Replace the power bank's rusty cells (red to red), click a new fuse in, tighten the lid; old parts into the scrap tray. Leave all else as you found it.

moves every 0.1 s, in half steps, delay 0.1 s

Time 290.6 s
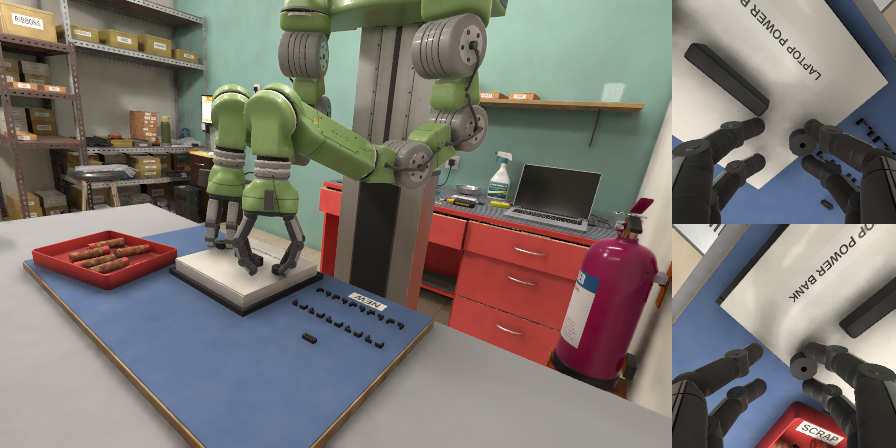C516 R447559417492600498519499402036t519475646i518527647m482525647r482475647e472516490 L477559387501600492600500509034t519525646i518475647m482475646r482525646e538515433

R467500494 L501500469
R466500500i500494499 L496500470t499497500
R475502471i500491498 L528498477t499495499
R489500435i500490498 L566496488t499494499
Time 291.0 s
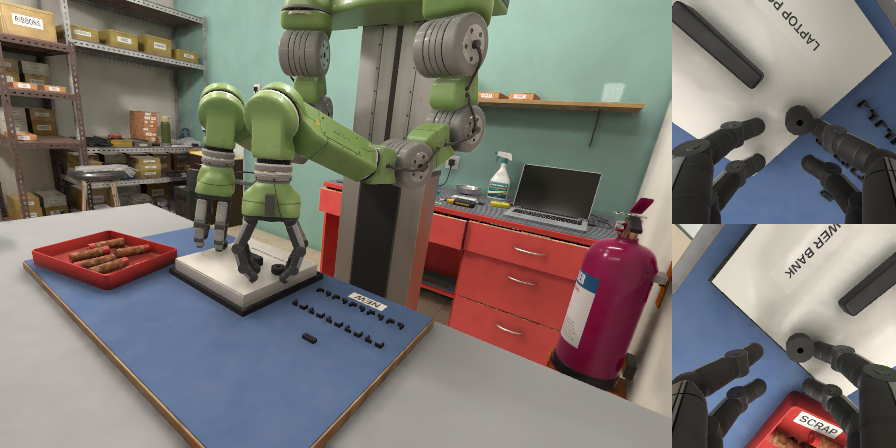C516 R441559415491600499519500402041t519475646i518532648m482525647r482475647e470514487 L478559381501600492600500509038t519529647i518475647m482475646r482525646e537515431

R509496450i500496499 L554498504t500498500
R522496489i500501500 L517500518
R525498513 L494498524t500501500
R526500519t500501500 L488500530t500501500
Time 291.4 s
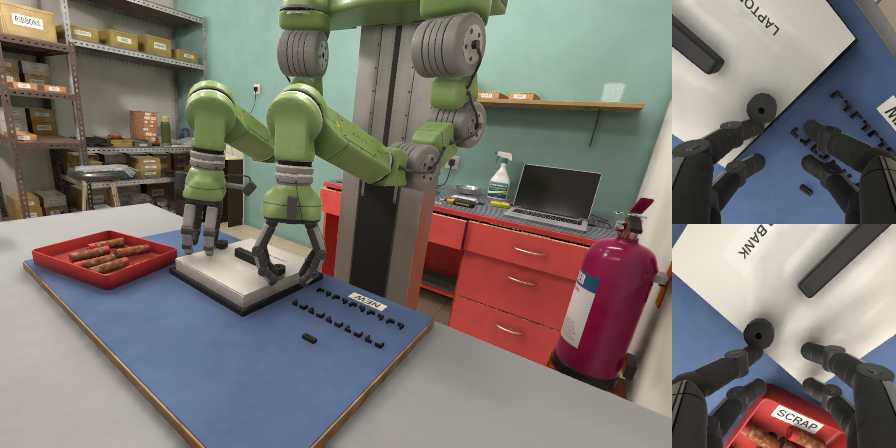C516 R441559407491600499519501402033t518474647i518523646m482525647r482475647e469514479 L486559380500600492600500509033t518524647i518475647m482475646r482525646e543516434

R532500508t501504500 L498500533
R535498503t501506499 L505498532i500505499
R528498533t501508499 L472500526i500507498
R512498566t501509498 L436502513
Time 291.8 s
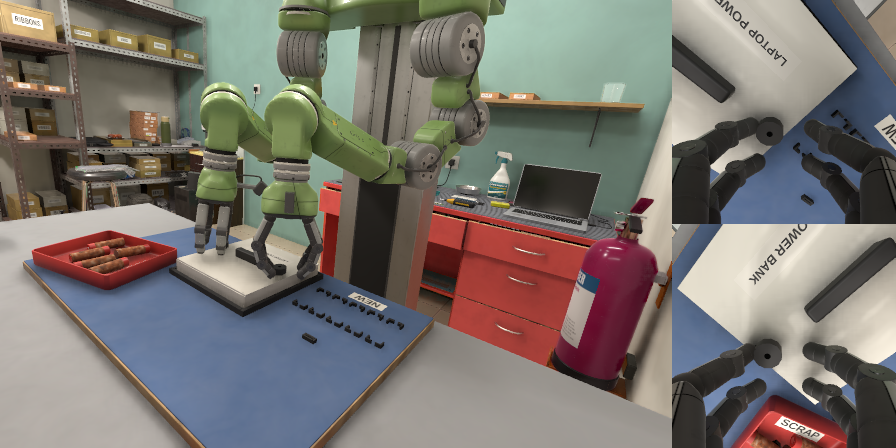C516 R446559409491600499520500402039t518470648i518524646m482525647r482475647e470514482 L485558387501600491600500509039t518525647i518470648m482475646r482525646e545516436

R493500551t500503499 L448500499i500502499
R479500514t500499500 L484498487i500499500
R478500490 L508498477499500502500i500499501
R474500486t500498501 L514498474i500499501
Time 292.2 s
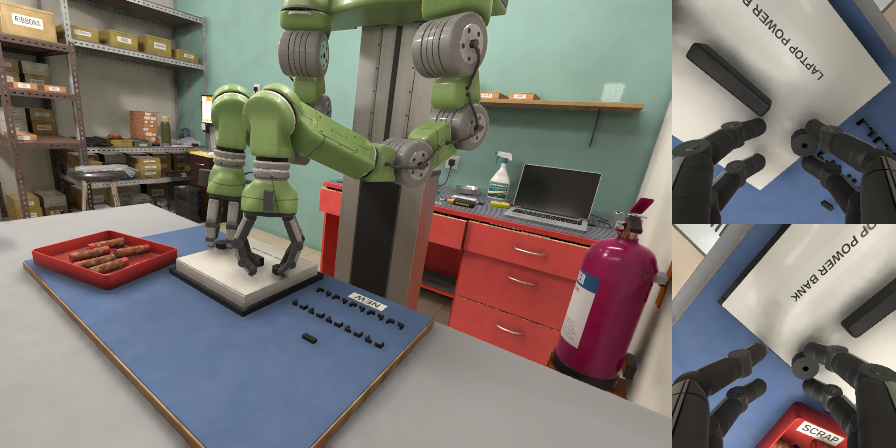C516 R447559417492600498520500402032t519477646i518526646m482525647r482475647e472515490 L476559387501600492600499509034t519526647i518476646m482475646r482525646e538514433

R469502495 L503500470t499497499
R468502501i500493499 L496500470t499496499
R475500471i500491499 L528498477t499494499
R489500435i500489499 L564496487t500493499
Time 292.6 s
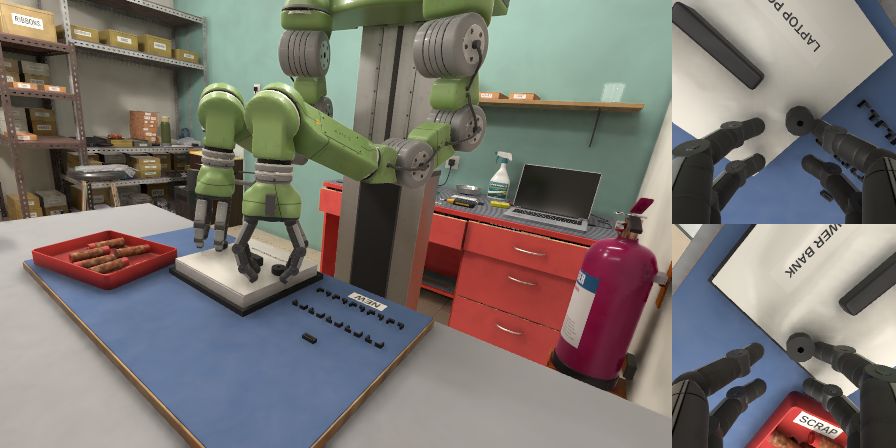C516 R442559415491600498519500402041t519475647i518532647m482525647r482475647e470515487 L478559382501600492600500509039t519530647i518475647m482475646r482525646e537514431

R509496450i500496500e491488457 L554498504t500497500
R522496489i500501500 L520500518t500501500
R525498513 L496498525
R526498519 L487500529
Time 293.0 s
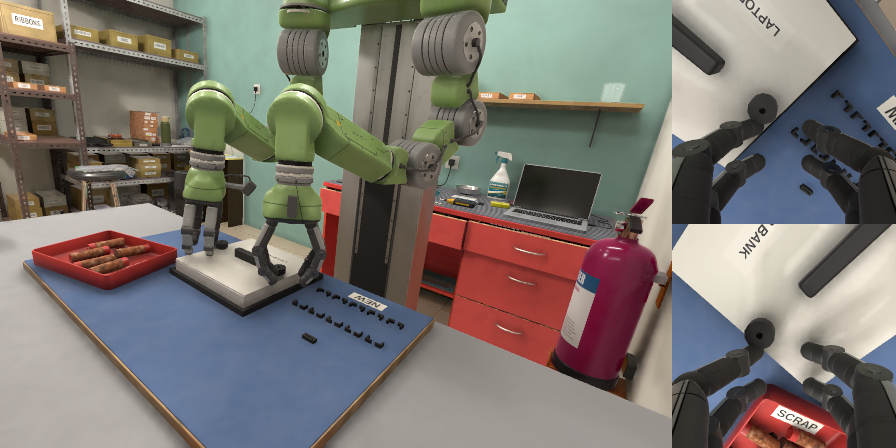C516 R441559406491600499519501402032t519475647i518523646m482525647r482475647e468513480 L486559380500600491600501509033t518523646i518474647m482475646r482525646e543515435

R532498508t501502499 L497500535
R535500503t501505498 L505500532i500505498
R528498533t501507498 L473500524i500506498
R514498567t501508498 L436500513i500507498
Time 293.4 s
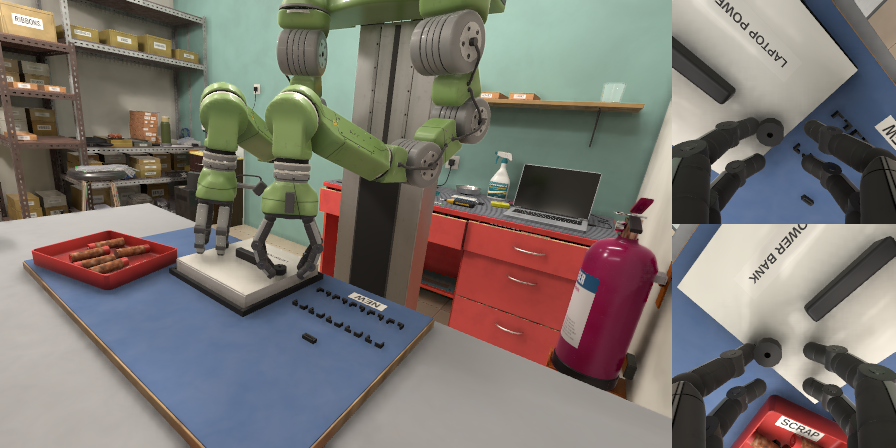C516 R445559409491600499520500402040t518469648i518525646m482525647r482475647e470514482 L485559386501600491600500509039t518525646i518470648m482475646r482525646e545515437

R495500552t500503499 L446498498i500502500
R479502514t500499500 L484500487i500500501
R476500489 L507500479i500498501
R475498484 L514498474t500499500
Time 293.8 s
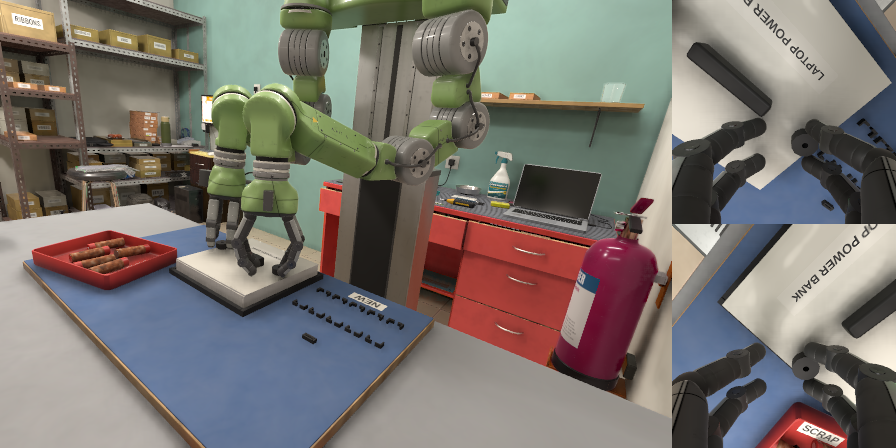C516 R447559417492600498520500402034t519477646i518526647m482525647r482475647e472515490 L476559387501600492600500509034t519526647i518476646m482475646r482525646e539513433

R469500495t500499501i500495500 L504498468
R467502507i500492499 L490500467t499496500
R470502504i500490499 L494498474t499494499
R481502492i500488498 L507498488t499492499
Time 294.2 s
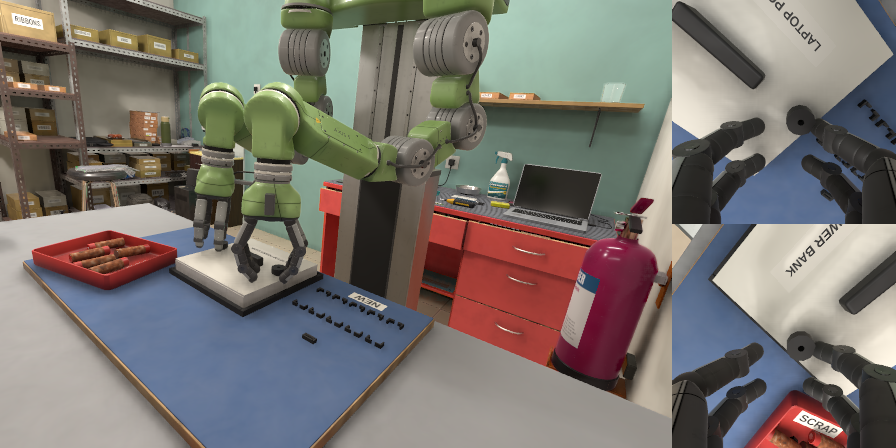C516 R441559415491600498519500402042t519475647i518532648m482525647r482475647e470515488 L478559381501600492600500509039t519530648i518475647m482475646r482525646e537513431

R510500485i500489498 L522496514t500493498
R538498484i500497499 L528498536t500498499
R535496489i500502500 L521498529t501500500
Ri500503500 L509498512
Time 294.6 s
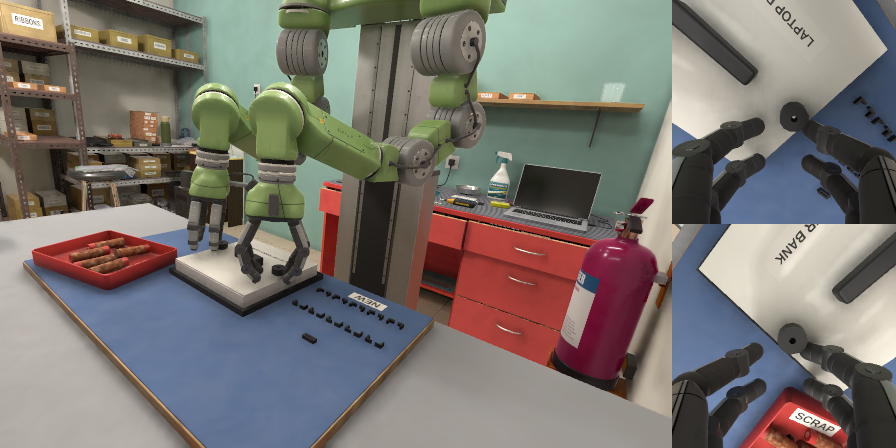C516 R442559413491600499519500402031t519475647i518522646m482525647r482475647e470515485 L480559382501600491600500509032t518523646i518475647m482475646r482525646e540514433

Lt500502501
hold
hold
Lt500501500
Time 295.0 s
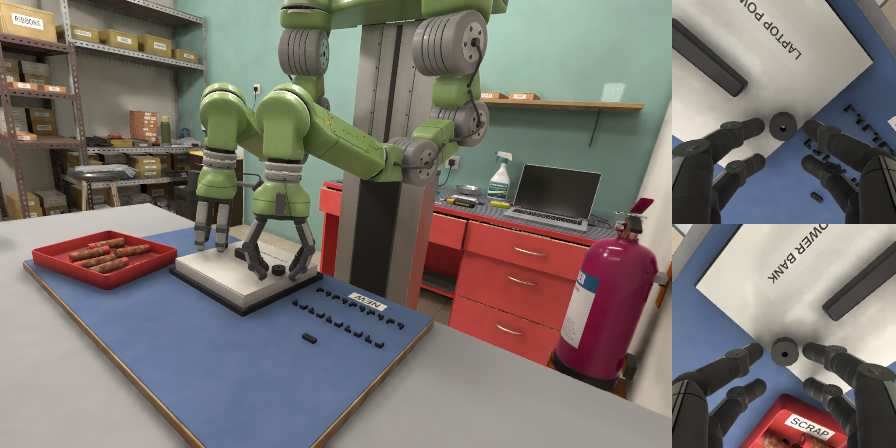C516 R444559412491600499519500402034t519475647i518524646m482525647r482475647e470515485 L481559384500600491600500509033t518524647i518475647m482475646r482525646e541514434

R512498511 L492498514
R528498529 L474500531
R521498532 L470500527
R499498520 L482498504
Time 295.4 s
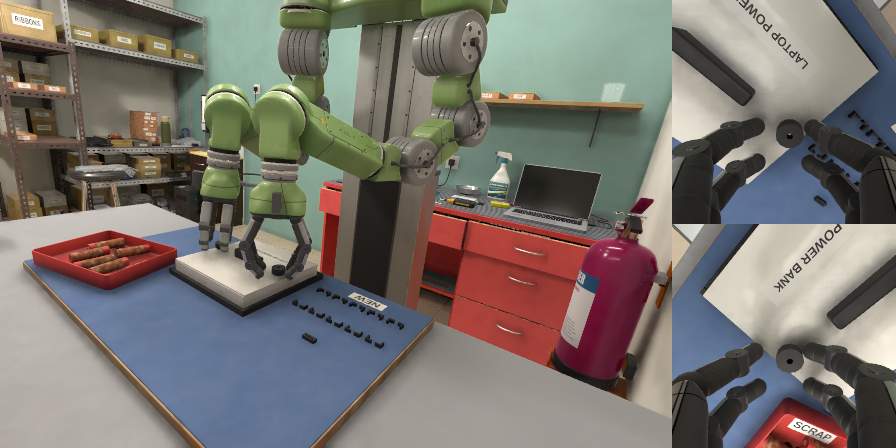C516 R446559415491600499519500402034t519475647i518525646m482525647r482475647e472515488 L479559386501600491600500509034t518525647i518475647m482475646r482525646e540513434

R481500501 L498500483
R477500488 L509500475
R470500488 L509500471
R465502502i500494500 L495500468t499496499
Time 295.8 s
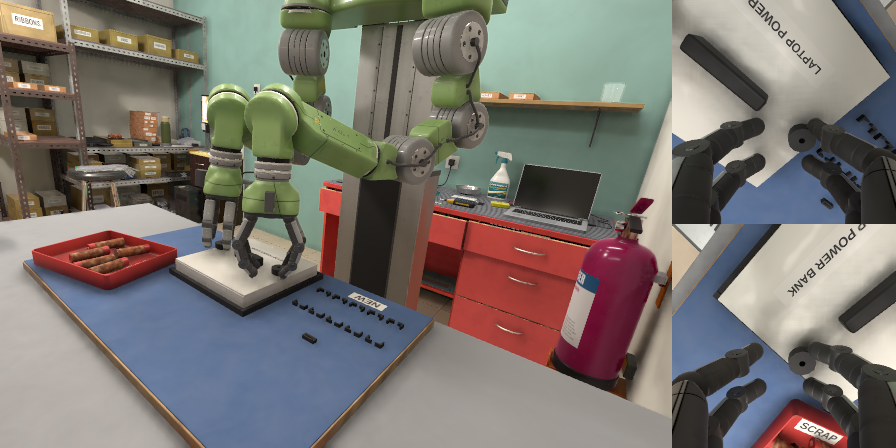C516 R445559416492600498520500402039t519475647i518530647m482525647r482475647e471515488 L478559385501600492600500509037t519528647i518475647m482475646r482525646e539513433

R469502486i500492499 L509498471t499494499
R481500447i500490499 L551498482t499492498
R501498439 L563498497t500495499
R518496471i500499500 L536498513t501500500
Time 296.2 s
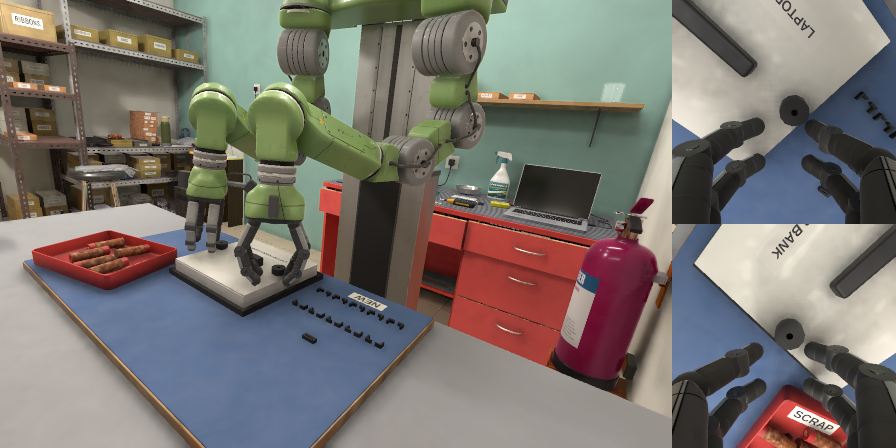C516 R440559412491600499519500402035t519475647i518526647m482525647r482475647e469515482 L480559380501600492600500509035t518525647i518475647m482475646r482525646e540513432

R523496503i500502500 L505498521t500502501
R525498518 L490498527
R529500513 L490500531t500501500i500502499
R536498501t501504499 L505500532i500504499
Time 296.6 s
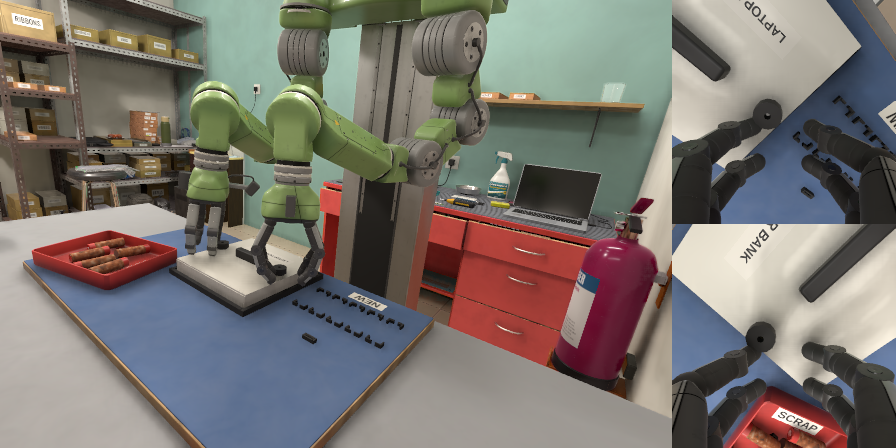C516 R442559407490600499519501402035t518473647i518524647m482525647r482475647e469515481 L485559381500600491600501509036t518524647i518472647m482475646r482525646e544514435

R533498515t501507498 L491500529i500505499
R522498555t501510498 L450500521i500506499
R504500564t501508498 L438498505
R486500531t500501500 L466498491i500501500
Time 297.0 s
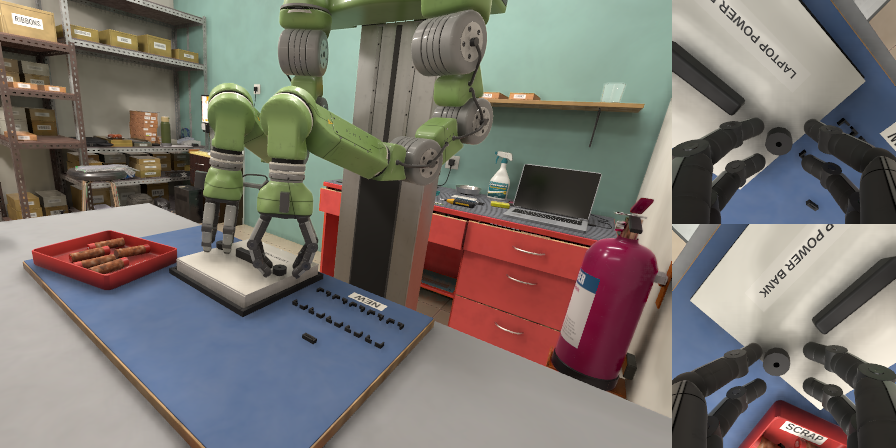C516 R448559411491600498520500402035t518474647i518525647m482525647r482475647e472516487 L482559388501600491600500509034t519525647i518474647m482475646r482525646e542513436

R477500501t500498501 L497500480i500499500
R475500487 L513500475
R472500489 L512498470
R468500501i500493499 L495498468
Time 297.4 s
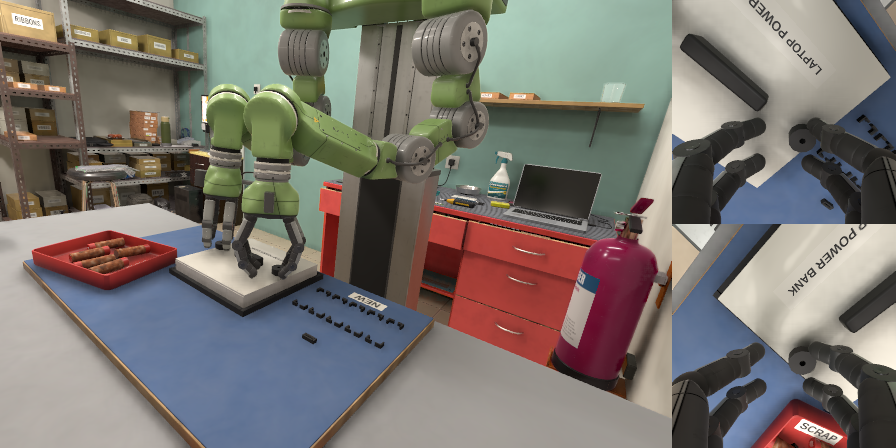C516 R445559416492600498520500402039t519476647i518530647m482525647r482475647e471516488 L478559385501600492600500509036t520528647i518476646m482475646r482525646e539512433

R471502487i500492499 L509498471t498495499
R481502447i500489498e483486448 L551498482t499492499e529514509
R499498438i500493499 L564500496
R518496471i500499500 L536500513t500499500
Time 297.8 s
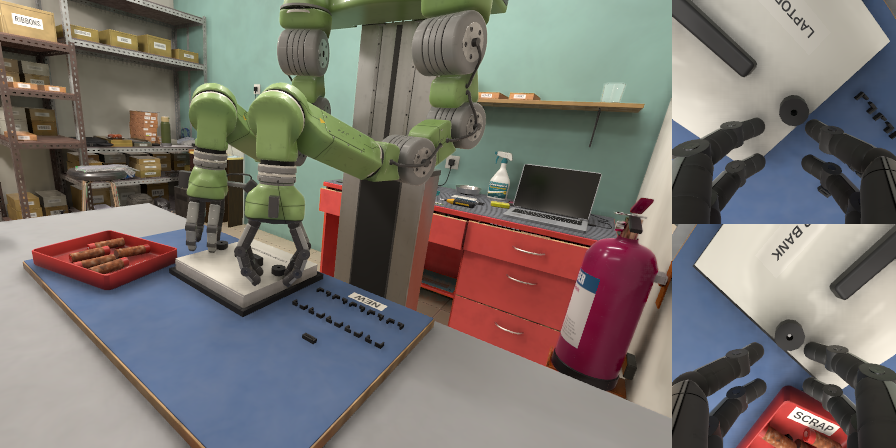C516 R439560410492600499519501402033t519475647i518524646m482525647r482475647e469515482 L482559379501600492600500509034t518525647i518475646m482475646r482525646e540513432

R523496503i500502501 L504498522t500502500
R525498518 L490498527
R528500515t500501499i500502500 L492500532
R537498504 L507498533
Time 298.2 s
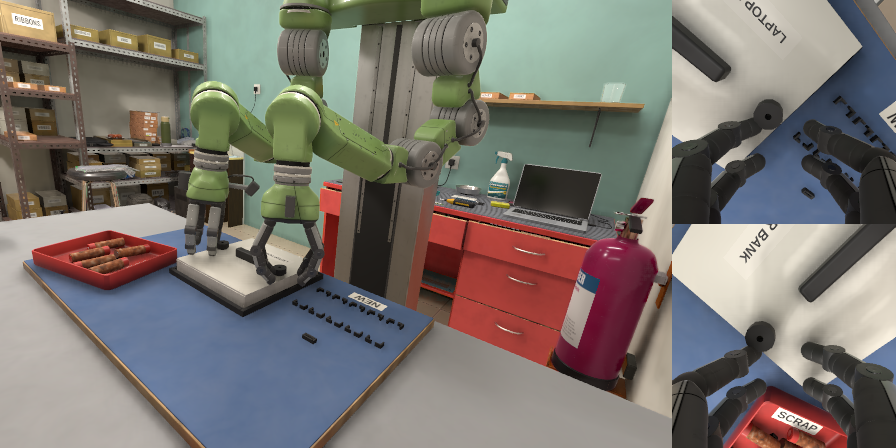C516 R442559407490600499519501402034t518473647i518523647m482525647r482475647e469514481 L485559381500600491600501509036t518524647i518473647m482475646r482525646e543514435

R534498516t501506498i500501500 L491498529i500505499
R523498554t501510498 L448500520
R503498563 L438500505
R485500533t500501500 L466500491i500501500
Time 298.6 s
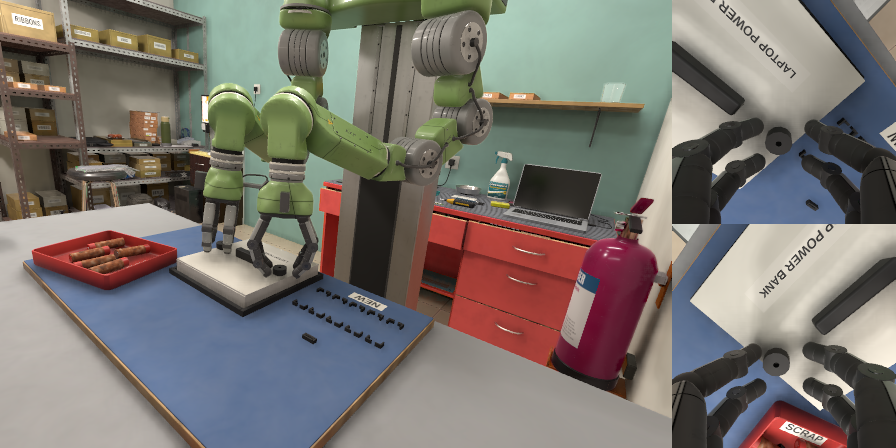C516 R448559413491600498519500402033t518475646i518525647m482525647r482475647e472515487 L480559388501600491600500509034t518525647i518475646m482475646r482525646e542513436

R477502501t500498501 L499500481i500499500
R475500487 L513498475
R472500489 L510498469t500498500
R468502501i500493499 L495500468t499496499
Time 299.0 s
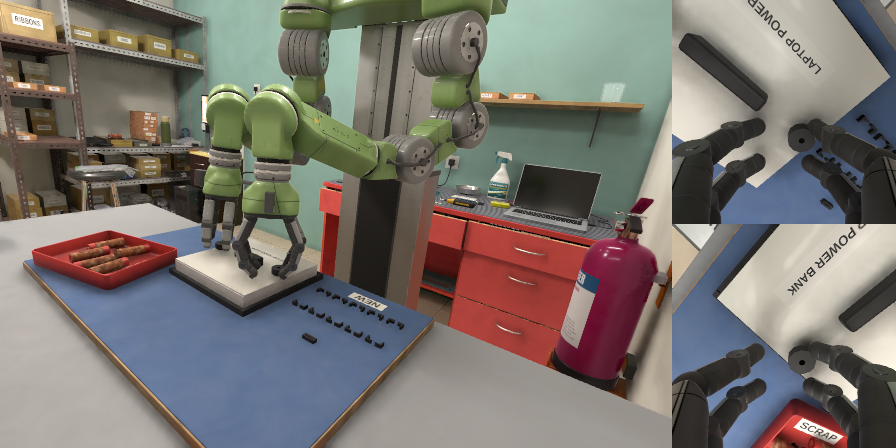C516 R445559416492600498520500402039t518476647i518530648m482525647r482475647e471515488 L478559385501600492600500509037t519528647i518475646m482475646r482525646e539513433

R468502505i500492498 L490498472t499494499
R474500497i500490498 L500498479t499492498
R495500488i500489498 L514496499t500491498
R527498483i500495499 L526496528
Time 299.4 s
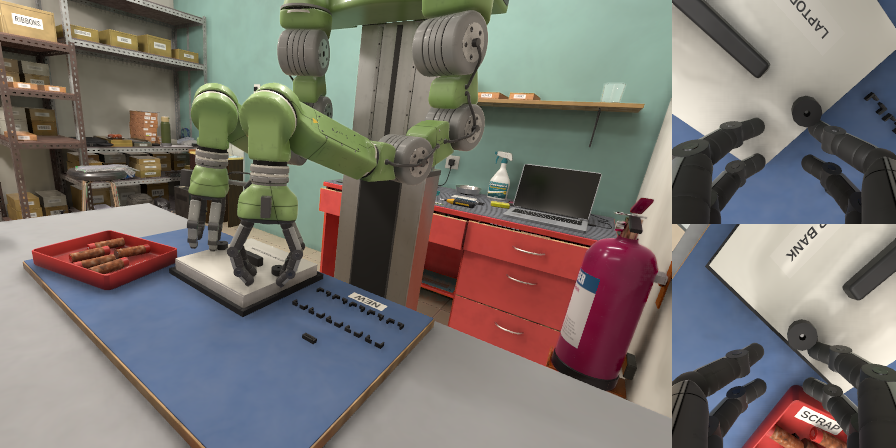C516 R439559415491600499519500402035t518475647i518526647m482525647r482475647e470515486 L477559379501600492600500509036t518527647i518475646m482475646r482525646e537512430

R538498484i500501500 L525498534t501500500
R524498493i500503501 L515498522
Lt501502501
Lt500502501
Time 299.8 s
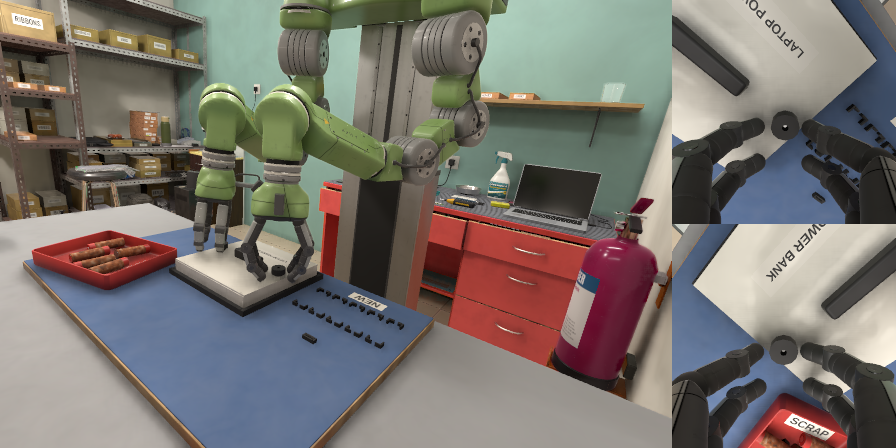C516 R444559412491600499519500402031t518475647i518522646m482525647r482475647e470515484 L481559383500600491600500509032t518523646i518475646m482475646r482525646e541513434

Ri500501500
hold
R503498506 L499500506
R520496522 L484500521
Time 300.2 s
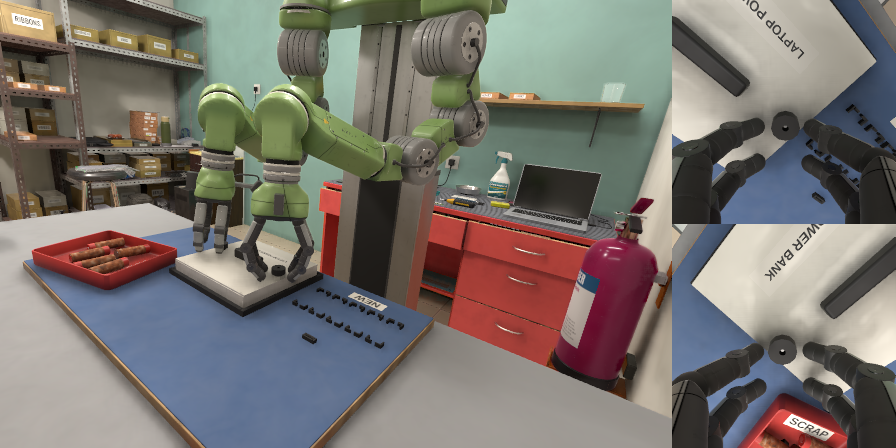C516 R444559412491600499519500402033t518475647i518525647m482525647r482475647e470515484 L481559383501600491600500509034t519525647i518475646m482475646r482525646e541513434

R530496537 L470500534
R513498530 L476500519
R489500512 L490500493
R479502493 L503500477
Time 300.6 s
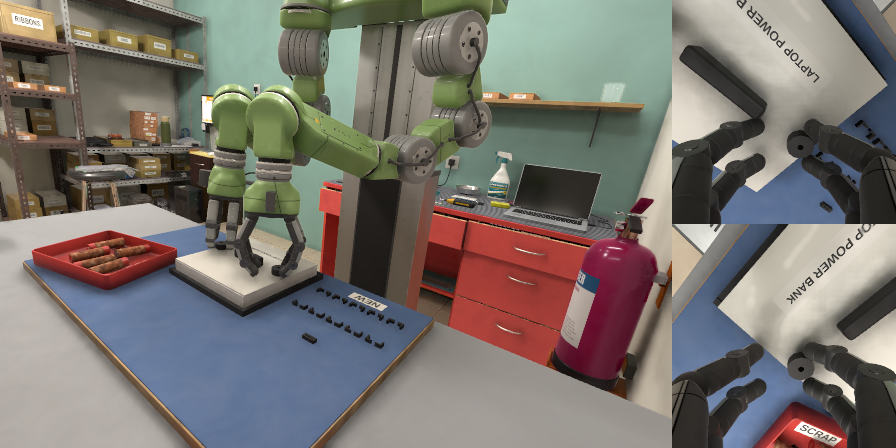C516 R447559417491600498519500402034t518475647i518525647m482525647r482475647e472516490 L477559388501600491600500509034t519525647i518475646m482475646r482525646e540512434

R474500486 L510498473
R466500495i500495500 L502498467
R466502500i500493499 L495500468
R474502468i500490498 L528498477t499494498
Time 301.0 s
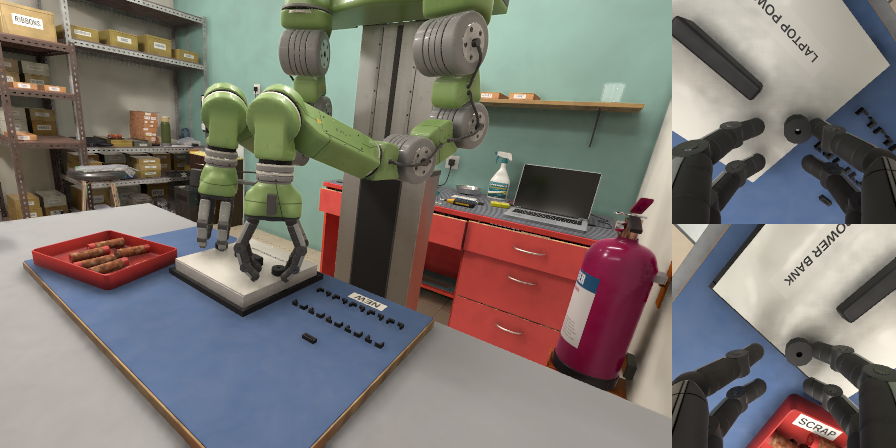C516 R443559415491600498519500402041t518475647i518532648m482525647r482475647e471516487 L478559383501600492600500509039t519530648i518475646m482475646r482525646e538512432

R489500435i500489498e483484439 L565498489t499493498e539514516
R509496450i500496499 L554498504
R522496489i500501500 L518498517t500500501
R525498513 L494498524
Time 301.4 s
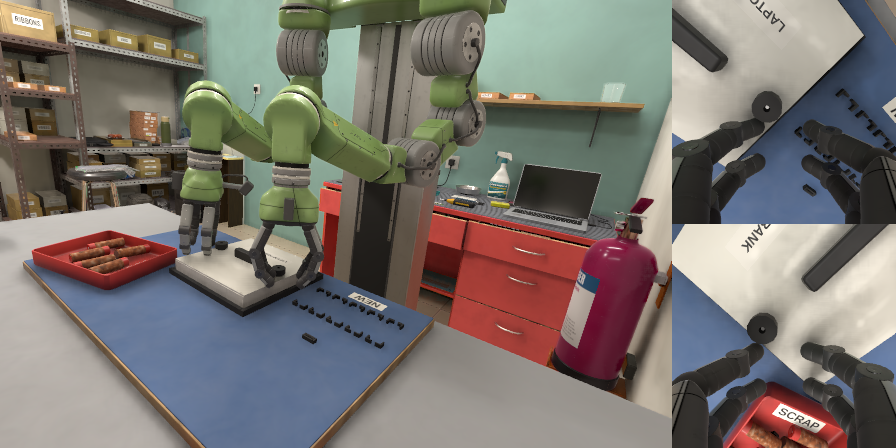C516 R440559406492600499519501402031t518475647i518522646m482525647r482475647e468513479 L486559380500600492600500509033t518524646i518475646m482475646r482525646e543514434

R526498519 L488500530i500501500
R532500508t501502499 L498500533t500501500
R535500503t502505499 L505498532i500504500
R528498533t502507498i500501500 L472500526i500506499
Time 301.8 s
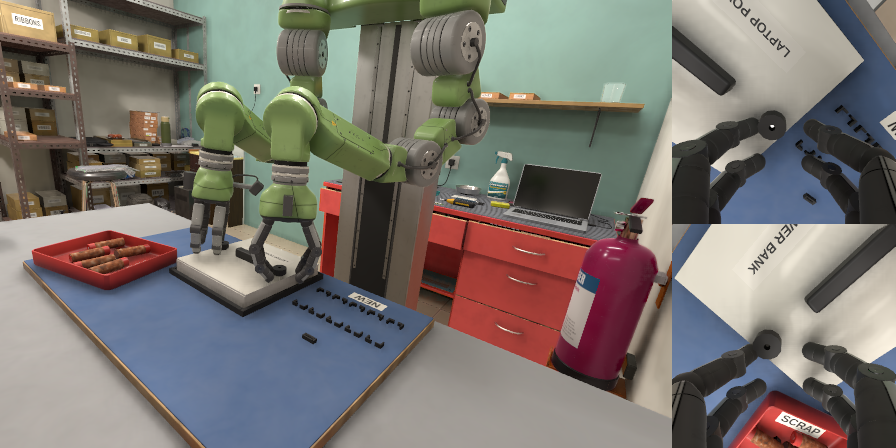C516 R444559409491600499519500402039t517469648i518524646m482525647r482475647e470514482 L484559385501600491600500509038t518525647i518471647m482475646r482525646e544514436

R515498565t501509498 L436500513i500507499
R496500550t500503499 L447498497i500502500
R479500514t499500500 L483500484i500499500
R475500491t499498501 L507500479
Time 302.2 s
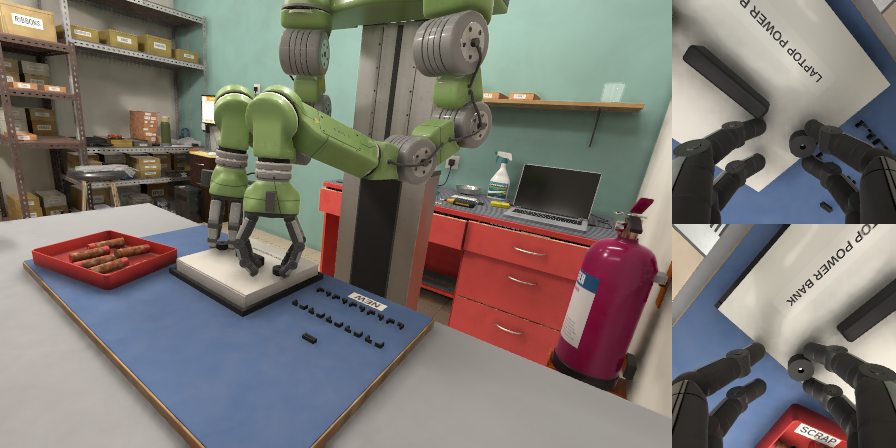C516 R448559417491600498519500402032t519477646i518525646m482525647r482475647e472515491 L476559388501600491600500509034t518526647i518477646m482475646r482525646e539512434

R474500486 L514498474
R469500495i500494500 L504498468t499496499
R466502500i500492499 L496500469t499495499
R476502469i500490499 L528500477t499493498
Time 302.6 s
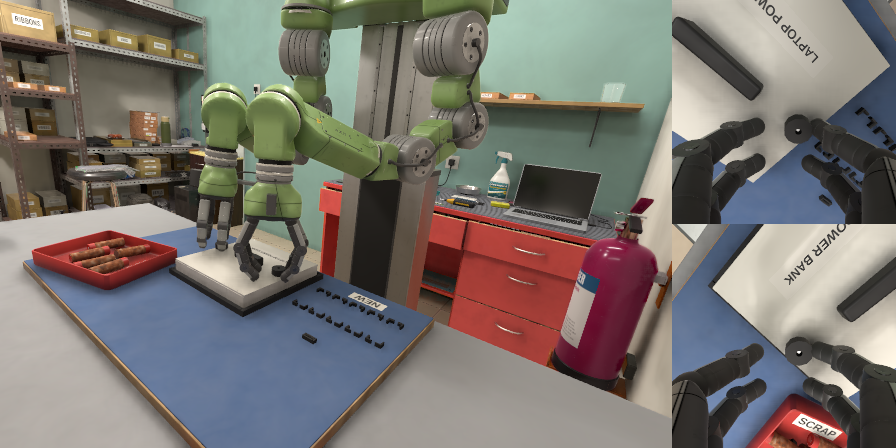C516 R444559415491600498520500402040t518475647i518531647m482525647r482475647e471515487 L478559384501600492600500509038t519529647i518475647m482475646r482525646e538512432

R491500436i500489498 L564498487t500492498
R509496450i500495499 L554498504t500497499
R522496489i500501500 L520498518t500501501
R525498513 L496498525
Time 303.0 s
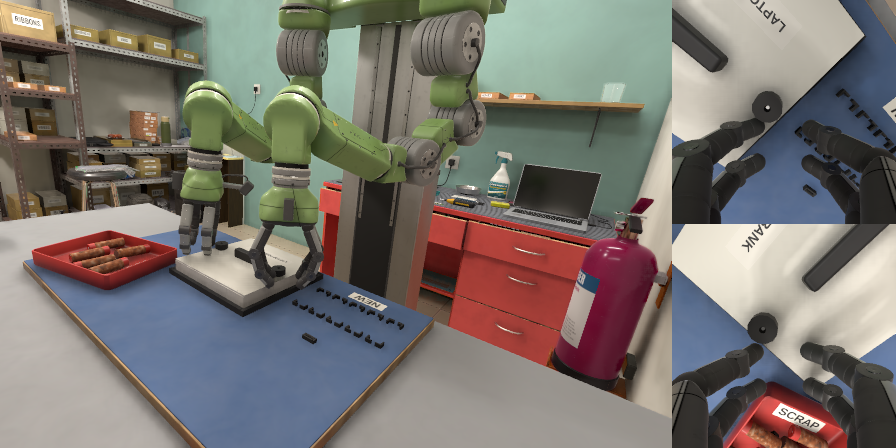C516 R439559407492600499519501402031t518475647i518522646m482525647r482475647e468514479 L485560379501600492600500509032t518523646i518475646m482475646r482525646e543513434

R525500518i500503501 L487498529i500501500
R532500508t502502499 L495500534
R537498504t502505499 L505500532i500505499
R529498534t502508498 L473500524i500506499e484502496
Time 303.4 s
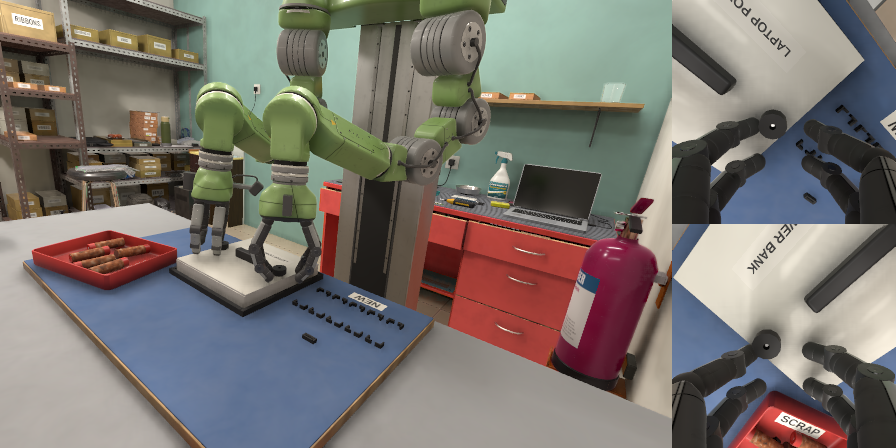C516 R444559408491600499520500402039t517469648i518524647m482525647r482475647e470515482 L484559385501600491600500509038t518525647i518471647m482475646r482525646e544513436

R512500566t501509498 L436500513i500505499e453498477
R493502551t500503499 L447500497i500501500e458496477
R481500515t500499501 L483500484e484498487
R477500492 L509498480i500499500e499500493
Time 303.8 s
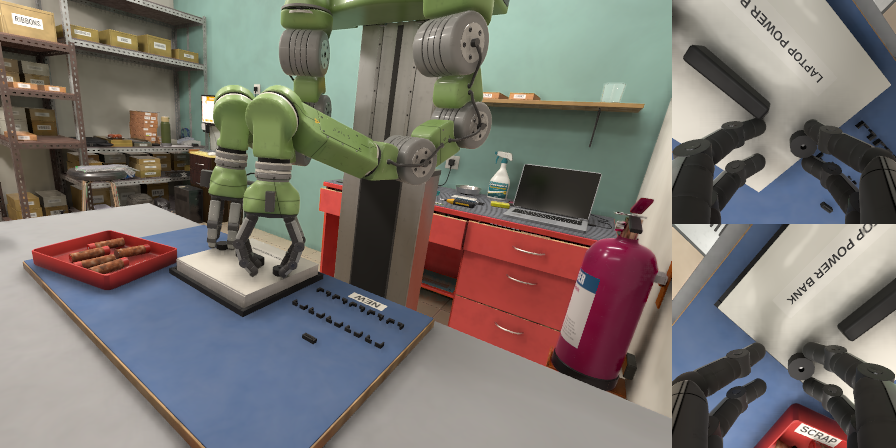C516 R447559417491600498519500402032t519477646i518525647m482525647r482475647e472516490 L476559388501600491600500509034t518526647i518476646m482475646r482525646e539513434

R474500486i500498499 L514498474e501502494
R467500494 L505500466e493502487
R466500504i500492498e494490499 L491500466t499496499e484500483
R470500502i500490498 L494498474t499493498e489500487
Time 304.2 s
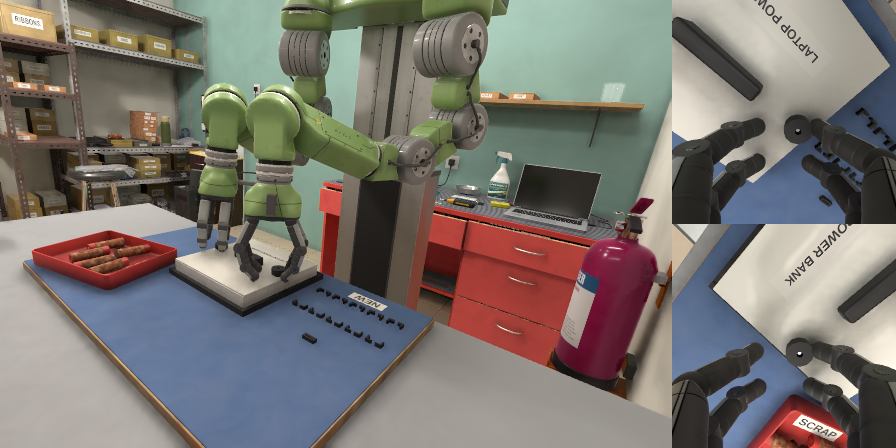C516 R443559415492600498520500402041t519475647i518532648m482525647r482475647e471516487 L478559383501600492600500509039t519530648i518475646m482475646r482525646e538513432

R481502492i500488498 L508498486t500492498
R510500485i500490498 L522498514t500494498
R537496481i500498500 L528498536t500499500
R533496489i500502501 L521498529t500502501
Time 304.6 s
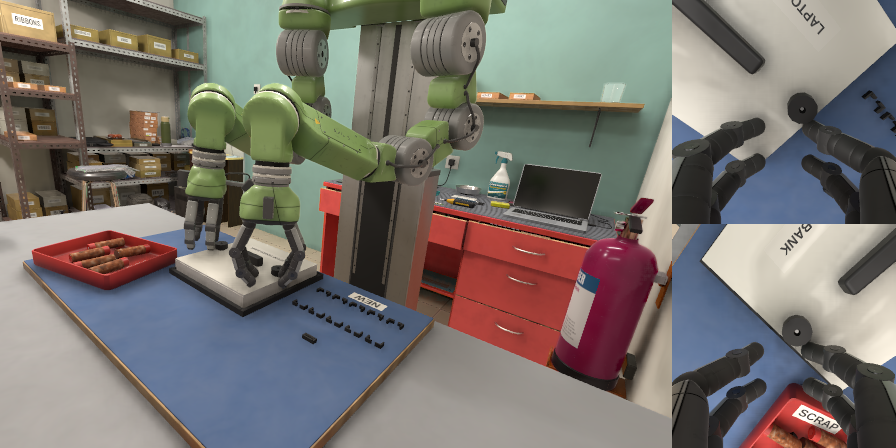C516 R439560413492600499519500402031t519475647i518522646m482525647r482475647e470514485 L479560380501600492600500509032t518523646i518475646m482475646r482525646e538513431

Ri500504501 L509498512
hold
hold
hold
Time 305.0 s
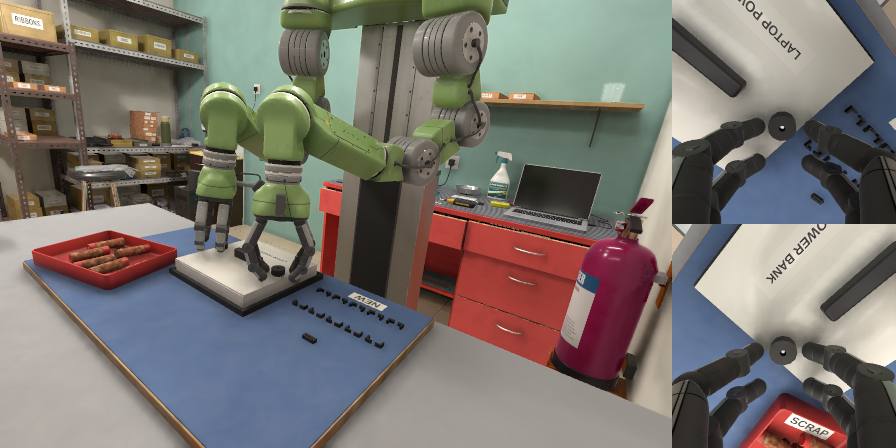C516 R444559412491600499519500402033t519475647i518524647m482525647r482475647e470515485 L481559384500600491600500509033t518525647i518475646m482475646r482525646e541513434

hold
R520500522 L483498523
R534500539 L468498538
R515500531 L475498521
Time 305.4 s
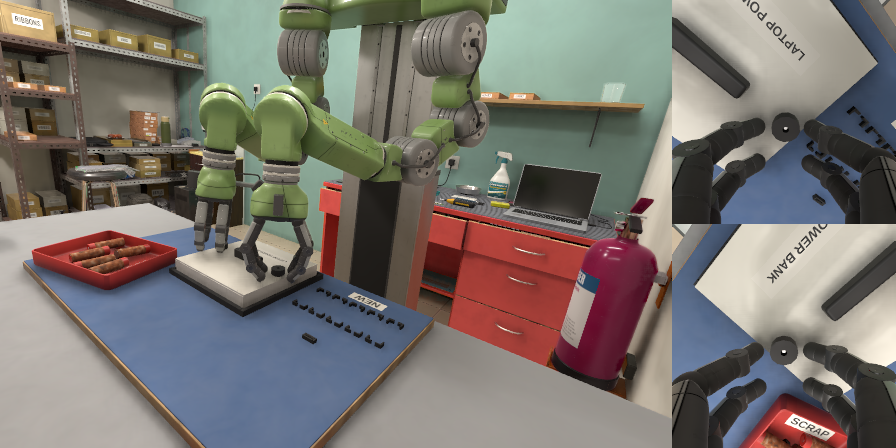C516 R445559413491600499519500402034t519475647i518525647m482525647r482475647e471515486 L480559385501600491600500509033t518525647i518475646m482475646r482525646e541513434

R489500512 L490498493
R476500494 L503500477
R474500486i500499500 L510500473
R467500494 L501500469
